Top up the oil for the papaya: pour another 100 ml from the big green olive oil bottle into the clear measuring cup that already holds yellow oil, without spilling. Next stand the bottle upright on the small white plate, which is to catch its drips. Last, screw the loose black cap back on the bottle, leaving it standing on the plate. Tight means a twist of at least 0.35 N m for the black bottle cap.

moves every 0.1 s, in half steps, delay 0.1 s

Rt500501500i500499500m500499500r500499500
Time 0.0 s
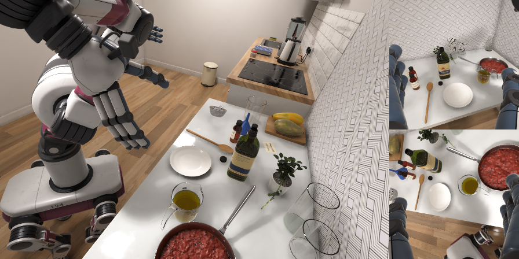C537 R486552330563576517478538410126t500425645i523574647m500574647r477574647e462526396 L459551461577511438437510423126t500576645i523426647m500426647r477426647e373570561

R504506499498498500500t500505500i500495500m500495500r500495500
R508514500498492500500
R517528502494484499500i500498500m500498500r500498500
R528544504492474500500t500507502i500497501m500497501r500497501
R540560505489464498500t500501500i500499500m500499500r500499500e522508489
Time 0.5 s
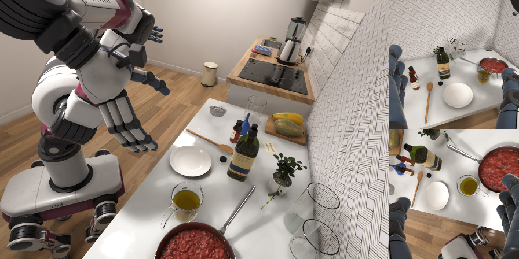C537 R489556330562576520486535407121t500430645i523569647m500569647r477569647e463527396 L459551461577511438437510423126t500576645i523426647m500426647r477426647e373570561

R553574506489454498500t500505502i500497501m500497501r500497501e530510478
R562582508491446496500t500512502i500494501m500494501r500494501e532510470
R566584511494440493500t500502500i500499500m500499500r500499500e533510459
R569580512500438492500t500505500i500498500m500498500r500498500e536510446
R572574516508436490500t500492498i500504499m500504499r500504499e540514437
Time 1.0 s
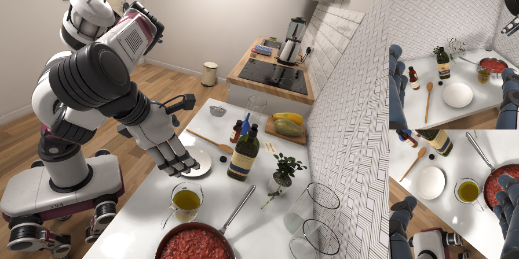C537 R504576333550576541532528409109t500438647i523564648m500564648r477564648e470529390 L459551461577511438437510423126t500576645i523426647m500426647r477426647e373570561

R573568520513438487500t500493498e541518431
R575562523519440483500i500503499m500503499r500503499e542524426
R577558529522442480500e542530426
R578556533524446480500e544540428
R582556540525450477500e544548436
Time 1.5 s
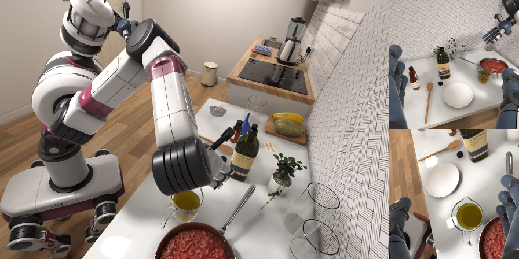C537 R523593340526562574578531446119t500431645i523568647m500568647r477568647e481535371 L458551461578511438437510423126t500576645i523426647m500426647r477426647e373570561

R583558548527456477500e540550435
R582558552523466476500e528542438
R581558555518478473500e528544461
R578562560510490475500
R575568564503500479500
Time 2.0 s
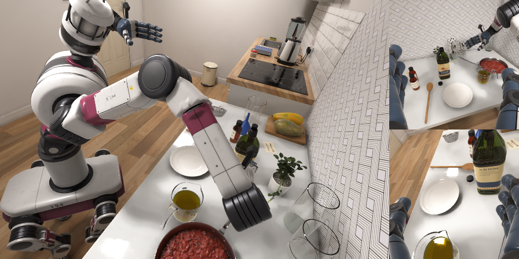C537 R544608354509542590596519481119t500431645i523568647m500568647r477568647e491548356 L458551461578511438437510423126t500576645i523426647m500426647r477426647e373570561

R569566564495510481500
R560564562490518484500e516518550
R550558556487522487500e512512559
R542552547486522491500e509510562
R531534534488518495500e504506550
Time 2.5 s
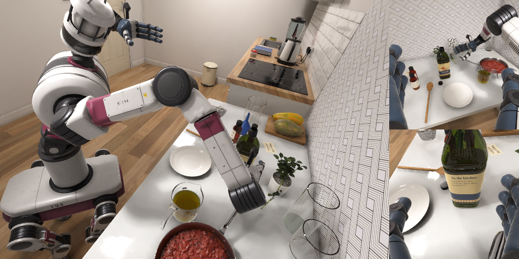C537 R561625370525545586595504470119t500431645i523568647m500568647r477568647e497556364 L459551461578511438437510423126t500576645i523426647m500426647r477426647e373570561

R519524520491512496500e503506536
R511514510e501504520
hold
R500500500500502500500
hold
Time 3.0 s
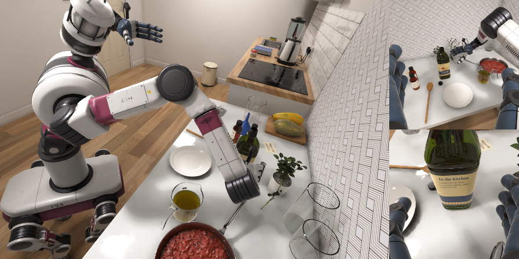C537 R564630374532548582593500464119t500431645i523568647m500568647r477568647e498557372 L459551461577511438437510423126t500576645i523426647m500426647r477426647e373570561

Rt500501500
R503502505t500506500i500495500m500495500r500495500
R505506511t500505500
R509514522i500496500m500496500r500496500
R514522534t500502500i500496500m500496500r500496500
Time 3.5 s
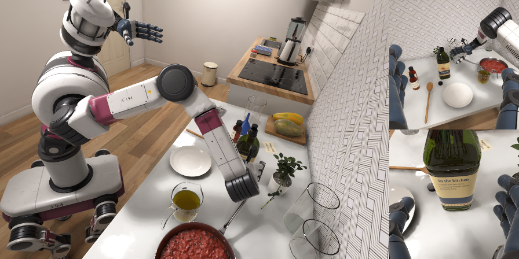C537 R565631375532548581593500463110t500435645i523563647m500563647r477563647e498558373 L459551461577511438437510423126t500576645i523426647m500426647r477426647e373570561

R517530547i500496500m500496500r500496500
R522536558t500502500
R525538560t500503500e508528535
R524536556t500505500i500497500m500497500r500497500
R518530549t500502500i500499500m500499500r500499500
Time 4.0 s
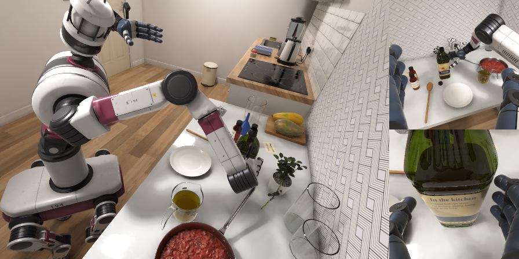C537 R570640389532548581593500463103t500438645i523559647m500559647r477559647e500563379 L459551461577511438437510423126t500576645i523426647m500426647r477426647e373570561

R513522538t500505500i500497500m500497500r500497500
R510514524t500499500i500501500m500501500r500501500
R506510515498502500500
R504506507
hold
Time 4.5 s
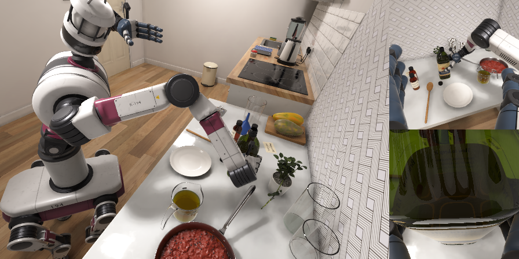C537 R573645397532549581593500463100t500440646i523558647m500558647r477558647e501567383 L459551461577511438437510423126t500576645i523426647m500426647r477426647e373570561

R500500500
R500500500t500501500
Rt500505500i500496500m500496500r500496500
hold
Ri500496500m500496500r500496500
Ri500496500m500496500r500496500
Ri500496500m500496500r500496500
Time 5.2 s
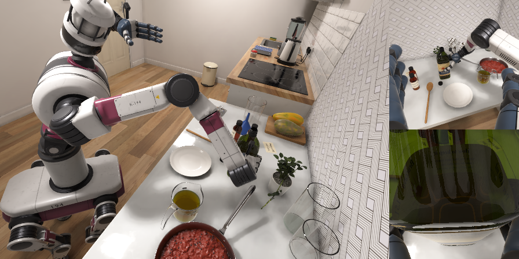C537 R573645397533549581593500462093t500444646i523555647m500555647r477555647e501567383 L459551461577511438437510423126t500576645i523426647m500426647r477426647e373570561

Rt500502499i500496500m500495500r500496500
Rt500503499i500501500m500501500r500501500
Rt500503499i500501500m500501500r500501500
Rt500506500i500496500m500496500r500496500
Rt500519500i500488500m500487500r500488500
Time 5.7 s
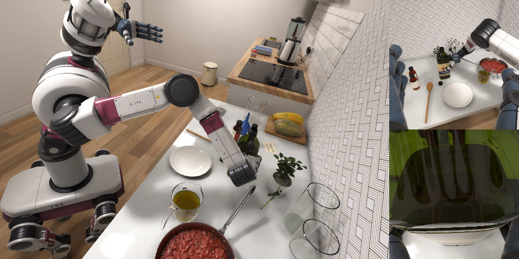C537 R573645397533549581593500462090t500446645i523554647m500554647r477554647e501567383 L459551461577511438437510423126t500576645i523426647m500426647r477426647e373570561

Rt500532497i500480500m500479500r500480500
Rt500535496i500480500m500479500r500480500
Rt500536494i500479499m500478499r500479499
Ri500480498m500479498r500480498
Rt500534493i500480498m500479498r500480498
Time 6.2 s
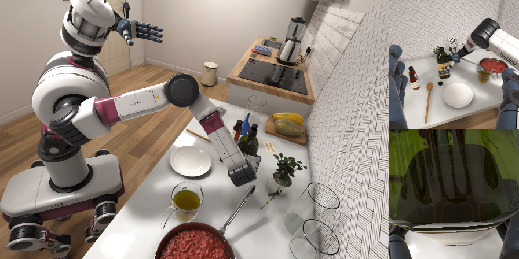C537 R573645397533549581593500462077t500453645i523547647m500548647r477547647e501567383 L459551461577511438437510423126t500576645i523426647m500426647r477426647e373570561

hold
hold
R500488498501500498500e493478473 L496492499e486486495
R498466499e481444422 L491474496501500498500e466460486
R498440499e467424387 L486452493e452436479
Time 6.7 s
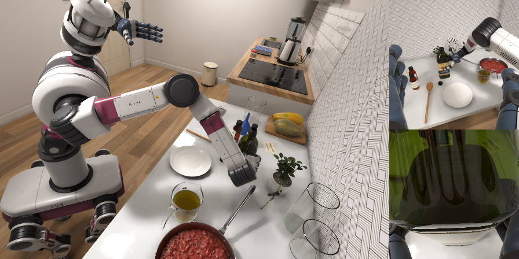C537 R574644397533549581593500462073t500455645i523546647m500546647r477546647e501566381 L459550461577511438437510423126t500576645i523426647m500426647r477426647e372569561

R496424499501500496500e461430378 L484442494501500498500e448422473
R495434497e463450388 L494446501e452420472
R500456498498500500500e471476406 L507460504e457422473
R504476499499500502500e480498425 L514472505499498502500e465428475
R502496500499500504500e488516441 L512490505499498502500e479450482
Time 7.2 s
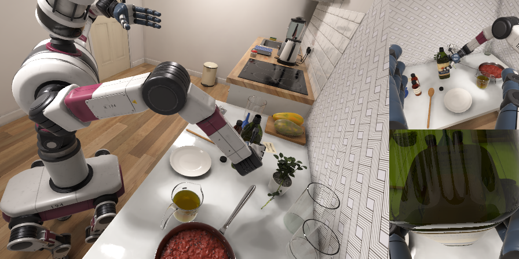C537 R573629397533548581593499463073t500455645i523546647m500546647r477546647e492551353 L457536460577510438437511423126t500576645i523426647m500426647r477426647e360550554

R500508498e497520462 L510502506499500502500e492478494
Re500510482
hold
hold
R498490499500500498500 L496498499
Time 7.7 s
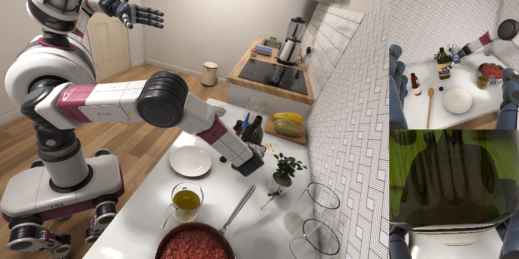C537 R574630397532549581593500463073t500455645i523546647m500546647r477546647e491554344 L459536461577511437437510423126t500576645i523426647m500426647r477426647e357543552

R497496497499498496500 L505506495502502501500
R492494494501496494500 L513512487504504501500e525496500
R484486485500490490500 L523518474508506500500e546494501
R478482478501486485500 L532530463511510502500e569494498
R473480472499482480500 L542542451515514503500e589496495
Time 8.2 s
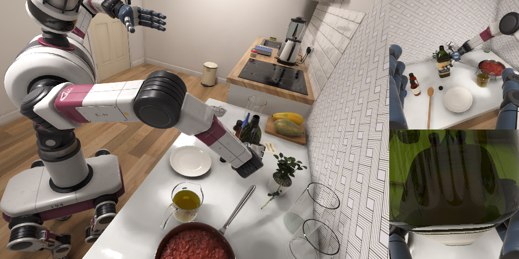C537 R571628395531547583594494468073t500455645i523546647m500546647r477546647e490553342 L463539457575514435434513426126t500576645i523426647m500426647r477426647e363542552

R467480467500478475500 L550554441517518502500e597490485
R467474465499476471500 L550562433516520500500e598482472
R463472464501474471500 L546566427518520500500e595480467
R462470462501474469500 L541570429518520500500
R462476462501474469500 L539574429518520500500
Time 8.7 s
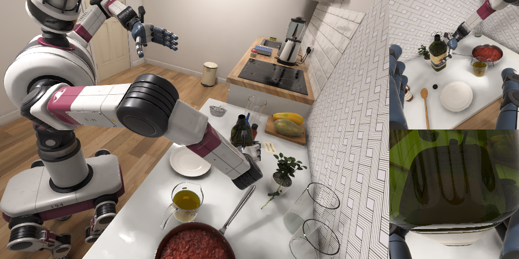C537 R563623386524540588595471487073t500455645i523546647m500546647r477546647e486551332 L475555440563526427422522441126t500576645i523426647m500426647r477426647e388538547

R464474463501474469500 L534574428516518498500
R463474464503476468500 L530576427516518496500
R462474462503476468500 L528576428516518496500
R464476461503476468500 L528578428514516497500
R468478460503478468500 L526578428513516495500
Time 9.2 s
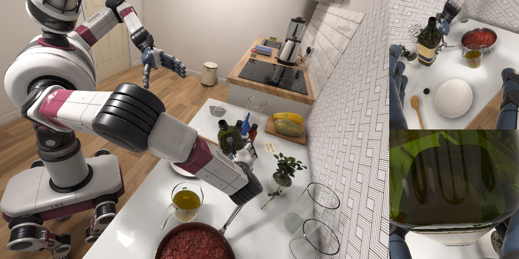C537 R553617376515533593583445506073t500455645i523546647m500546647r477545647e480552320 L484576420550537422414532460126t500576645i523426647m500426647r477426647e412538533

R472480459503478468500 L522580429511514493500
R477484454503478468500 L520580429511514493500
R484490452503480468500 L522580429508514492500
R492494457502484473500 L522580429510514491500
R496498464503488477500 L518582430510514491500
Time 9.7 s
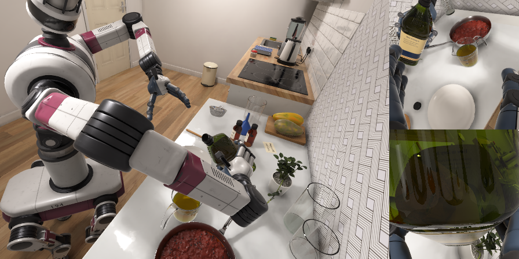C537 R547614365506528596562424519073t500454645i523545647m500545647r477545647e475555312 L490598400541542419411540476126t500576645i523426647m500426647r477426647e433552520

R498496476502492483500 L517580432508512490500e548554435
R498498484502496489500 L517576434506512490500e542554434
R500496492501498494500 L514564445506510492500
L510552456505508495500
L508536471503506495500
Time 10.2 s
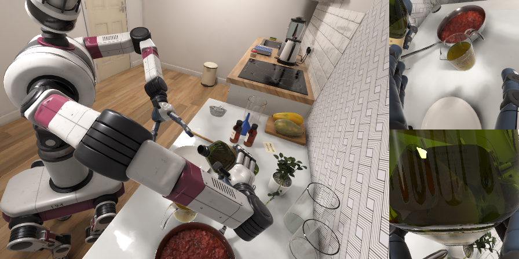C537 R547614359504527596553418521073t500454645i523545647m500545647r477545647e475559310 L494618383535545418413547489126t500576645i523426647m500426647r477426647e446564502

L504520483
L502510491
hold
hold
hold
